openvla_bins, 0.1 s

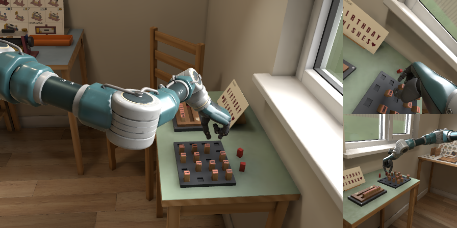R 139 69 1041, -3 85 53, 100 -2 9, 10, tips 15 29 124, 15 65 125, 6 43 74, -10 40 66, -21 39 59. Base. Camera 687, 3 -85 -53

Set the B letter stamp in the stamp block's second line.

134 137 116 128 128 128 26 128 128 128 128 128 128 128 128 128 128 128 128 128 128 128 128 128 128
